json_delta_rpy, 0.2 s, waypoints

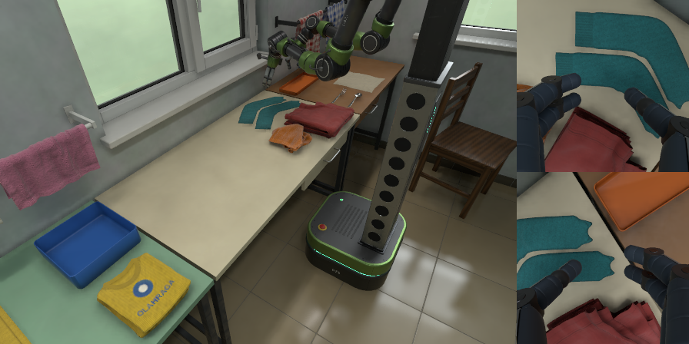R 592 -259 358, 24 -13 -96, -47 -88 0, 45, tips 0 -31 145, 12 30 147, -12 30 147. L 596 11 358, 25 11 -96, 42 -91 0, 45, tips 0 32 146, 12 -31 147, -12 -31 146. Base. Camera -252 1280 979, 46 -63 -62, -82 -57 -3

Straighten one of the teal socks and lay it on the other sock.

{"right": {"position": {"x": -1.1, "y": 1.6, "z": 0.0}, "rotation": {"roll": -0.1, "pitch": -0.1, "yaw": 0.2}, "thumb": {"thumb_x": 0.0, "thumb_y": 0.6, "thumb_z": 0.0}, "index": {"index_x": 0.0, "index_y": 0.5, "index_z": 0.0}, "middle": {"middle_x": 0.0, "middle_y": -0.7, "middle_z": 0.0}}, "left": {"rotation": {"roll": 0.1, "pitch": -0.1, "yaw": 0.0}, "thumb": {"thumb_x": 0.0, "thumb_y": 0.3, "thumb_z": 0.0}, "index": {"index_x": 0.0, "index_y": -1.1, "index_z": 0.0}}, "base": {"forward": 64.5, "left": 53.6, "turn_left": 0.0}}
